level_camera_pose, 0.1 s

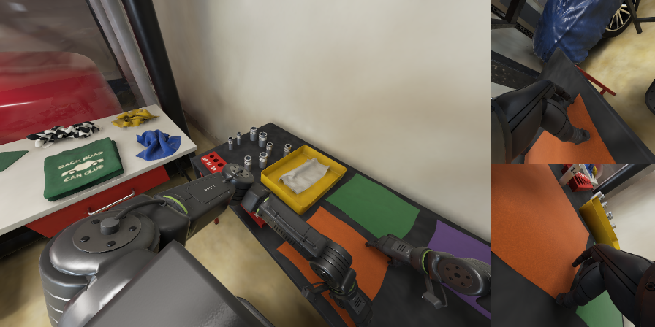R 434 583 182, 20 97 17, -63 -1 78, 37, tips 13 5 104, 12 73 105, 6 37 62, -9 34 55, -18 33 50. L 262 583 47, 14 98 11, -63 1 78, 37, tips 12 -5 105, 13 -73 105, 5 -36 62, -8 -34 55, -18 -32 50. Base. Head 36 44. Camera 599, 0 69 72, 100 0 0
R608646296520597517437499578037t500500500i500500500m500500500r500500500l500500500 L566646262514598511437501578037t500500500i500500500m500500500r500500500l500500500 B500500500 E500500

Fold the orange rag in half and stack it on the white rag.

R609646296520597517437499578038t499500500i500499500m500499500
